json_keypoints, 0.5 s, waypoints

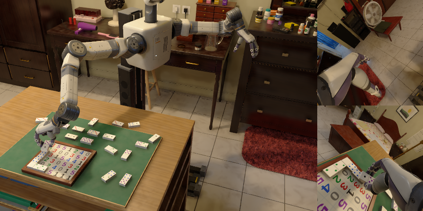R 114 -850 897, -12 -5 -99, -83 -55 13, 24, tips 15 25 124, 24 65 126, 6 65 125, -10 43 56, -22 42 51. L 570 214 1110, 0 0 -100, -100 0 0, 96, tips 15 12 123, 21 -106 124, 4 -106 125, -13 -107 122, -28 -104 102. Base. Camera 1151 -1399 1814, -50 67 -55, 80 60 2
{"right": {"points": [128.4, -844.0, 1016.1, 132.3, -837.6, 894.3, 95.5, -861.8, 899.9], "thumb": [15.2, 25.4, 124.1], "index": [24.2, 64.6, 125.7], "middle": [6.3, 65.0, 125.1], "ring": [-10.1, 43.4, 55.8], "little": [-22.0, 41.8, 50.9]}, "left": {"points": [569.6, 213.9, 1229.7, 511.6, 213.9, 1109.8, 627.6, 213.9, 1109.7], "thumb": [15.0, 12.0, 123.1], "index": [21.1, -105.6, 124.2], "middle": [4.0, -106.2, 125.3], "ring": [-12.6, -106.9, 121.5], "little": [-28.2, -104.4, 102.2]}, "base": [0.0, 0.0, 0.000]}

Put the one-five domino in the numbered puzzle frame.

{"right": {"points": [214.6, -883.0, 1009.3, 211.4, -884.4, 888.4, 212.4, -913.7, 892.3], "thumb": [16.1, 37.2, 121.2], "index": [23.4, 58.7, 123.6], "middle": [5.8, 59.9, 123.0], "ring": [-10.3, 43.7, 55.6], "little": [-21.5, 41.3, 51.3]}, "left": {"points": [569.2, 214.1, 1230.0, 511.3, 214.1, 1110.0, 627.3, 214.1, 1110.1]}}
